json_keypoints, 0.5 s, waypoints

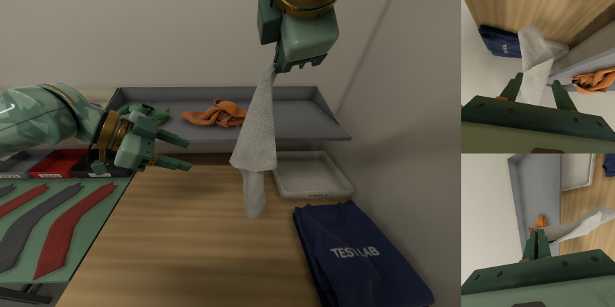R 445 -90 587, 74 -12 -66, -67 -17 -73, 4. L 404 108 409, 29 -73 -62, 96 23 17, 60. Base. Head 0 40. Camera 133 0 639, 76 0 -64, 0 -100 0
{"right": {"points": [355.6, -75.7, 665.9, 452.9, -87.6, 595.7, 437.0, -91.7, 578.4]}, "left": {"points": [370.1, 195.2, 483.8, 442.5, 116.8, 416.0, 366.2, 98.4, 402.5]}, "base": [0.0, 0.0, 0.000], "head": [-0.001, 0.699]}

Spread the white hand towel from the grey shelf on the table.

{"right": {"points": [355.5, -75.7, 666.0, 452.2, -87.7, 595.2, 437.5, -91.4, 579.2]}, "base": [-0.1, -0.1, 0.000]}
